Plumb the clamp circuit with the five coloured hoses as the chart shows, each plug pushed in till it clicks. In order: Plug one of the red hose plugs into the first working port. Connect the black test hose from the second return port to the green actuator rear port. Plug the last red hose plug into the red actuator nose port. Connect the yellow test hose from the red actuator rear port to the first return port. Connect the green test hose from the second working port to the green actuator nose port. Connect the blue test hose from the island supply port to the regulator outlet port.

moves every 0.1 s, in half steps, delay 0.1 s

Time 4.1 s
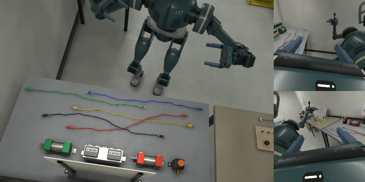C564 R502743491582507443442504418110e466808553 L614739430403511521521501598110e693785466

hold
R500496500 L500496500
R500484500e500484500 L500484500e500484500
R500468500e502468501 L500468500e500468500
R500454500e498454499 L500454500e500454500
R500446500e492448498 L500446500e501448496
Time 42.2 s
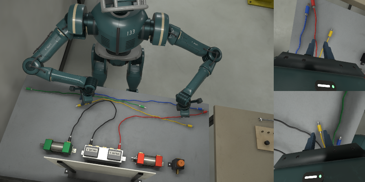C564 R449821387468594491471500596028e393759408 L611815373535594499499500400027e629748436

L604516530500464500500
L599518531500466500500
L586520527500470500500
L571520522500476500500
L548516514500482500500
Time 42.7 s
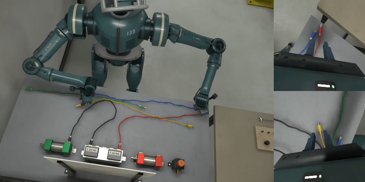C564 R449821387468594491471500596028e393759408 L635820380533594509528500404027e632743444

L529510508500490500500
L510506503500496500500
hold
hold
hold
L500500500
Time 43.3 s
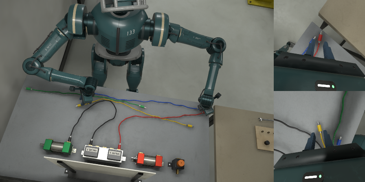C564 R449821387468594491471500596028e393759408 L639821382533594511532500405027e632743444

L502502501500500500494
L508510502
L516522502
L524534505500502500500
L529540506
L524536505500502500500
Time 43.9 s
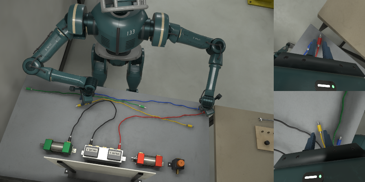C564 R449821387468594491471500596028e393759408 L643828382533594511532500405021e632744444

L516530502
L509520492
L504510487
L494504484
L487502486
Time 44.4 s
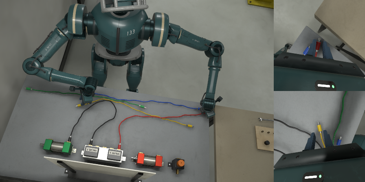C564 R449821387468594491471500596028e393759408 L645833381533594511531500405021e631748442

L486504490
L493506496
hold
hold
L499502502500500500479
hold
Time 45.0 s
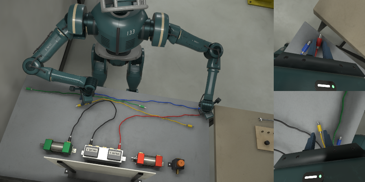C564 R449821387468594491471500596028e393759408 L644833379533594511531500405021e630749440

L500502500
hold
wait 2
L501492498
L499480498
L496462491500504500500
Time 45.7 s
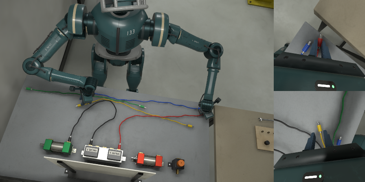C564 R449821387468594491471500596028e393759408 L643832379533594511531500405013e631748441

L493450481500510500500
L488446461500520500500
L480450446500530500500
L468454437500536500500
L460456437500536500500
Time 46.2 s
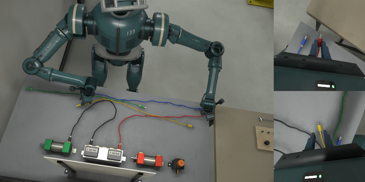C564 R449821387468594491471500596028e393759408 L640820370534594505514500401013e630747438

L451460438500538500500e488508468
L446466443500538500500e488504468
R500500500 L438470447500538500500
L433472452500538500500
L428476454500538500500
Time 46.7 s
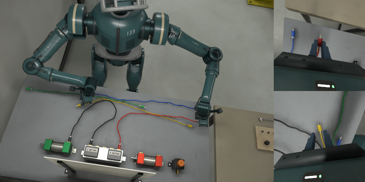C564 R449821387468594491471500596028e393759408 L626810355534594493479500402013e627750429

L425480458500538500500
L421484463500538500500
L420486467500538500500
L418490468499538502500
L415492469499538502500
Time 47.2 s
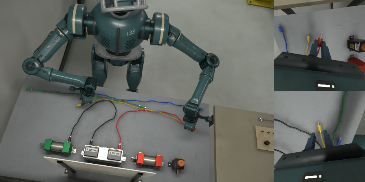C564 R449821387468594491471500596028e393759408 L605805344530594481446500416013e622753421

L415494471500538500500
L413498475500538500500
L413500477500538500500
L412504479500538500500
L412508479499538502500
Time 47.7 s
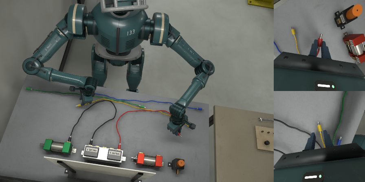C564 R449821387468594491471500596028e393759408 L582804337521594472420500440013e614756411

L414510480499538502500
L414514482500538500500
L415518484498538499500
L415524484499538502500
L419532485499538502500e462510473
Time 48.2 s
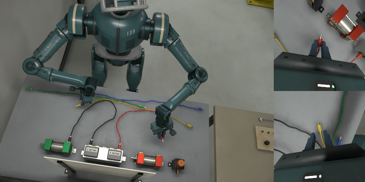C564 R449821387468594491471500596028e393759408 L559808332510594466404500471013e605760403

L425540485500538500500
L434544485500536500500
L446550487500532500500
L460548487500528500500
L476538491499522502500
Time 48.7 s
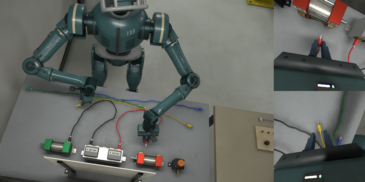C564 R449821387468594491471500596028e393759408 L541820328499594465400500504013e595764398

L487524494498514501500
L496510499
hold
L500500500
hold
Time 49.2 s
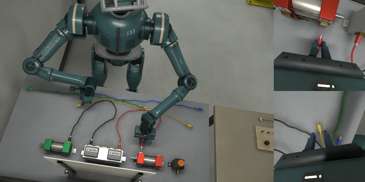C564 R449821387468594491471500596028e393759408 L539824327496593465401500512013e595766399

hold
L498500493
L498500487
L497498480
L496498476
L496498476
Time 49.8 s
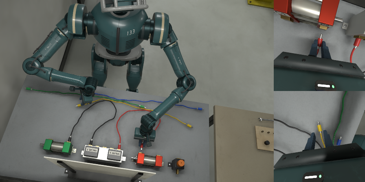C564 R449821387468594491471500596028e393759408 L538824323496594465401500512013e592765397

L496500478
L495500480
L497500480
L497500474500500500500
L498500472
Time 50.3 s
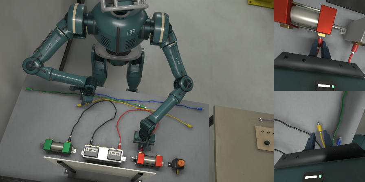C564 R449821387468594490471500596028e393759408 L538824319496594466401500512013e588765394

L498500472
L498500477
L499500483
L499502489
L499502496
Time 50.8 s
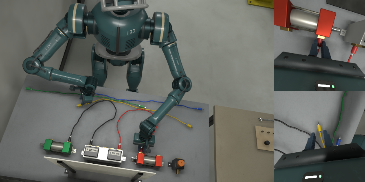C564 R449821387468594491471500596028e393759408 L538824318496594467401500512013e587765394

L499502502
L499500504
L499500504
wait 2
L500500500
hold
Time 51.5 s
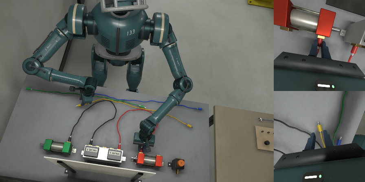C564 R449821387468594491471500596028e393759408 L538824318496594465401500512013e588765394

hold
hold
L499500502500500500514
hold
hold
hold
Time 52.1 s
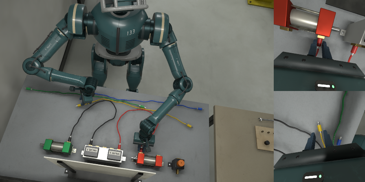C564 R449821387468594491471500596028e393759408 L537824318496594465401500512027e588765394

L502496501
L503490505
L507478512500496500500
L514464523500490500500
L529454531500482500500
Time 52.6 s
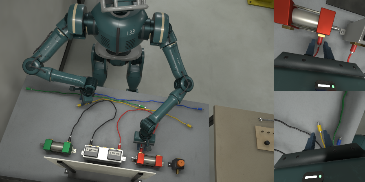C564 R449821387468594491471500596028e393759408 L539821320496594465401500510027e591764395

L549458541500474500500
L564466545500466500500
L574478548502462501500
L580488548502462501500
L584494549502462501500
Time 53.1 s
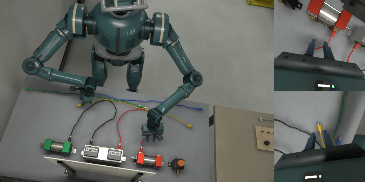C564 R449821387468594491471500596028e393759408 L554812331506594465402500482027e605761404

L586498549500462500500
L584502549501462498500
L584504547501460498500
L585508545502462501500
L585510545502462501500
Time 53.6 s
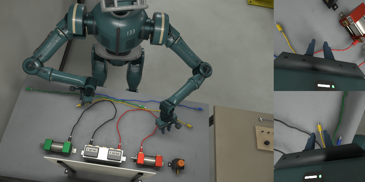C564 R449821387468594491471500596028e393759408 L576812344518594470414500449027e618758418

L585512545500462500500
L583514545500462500500
L583518543500462500500
L582524540500462500500
L574528534500466500500
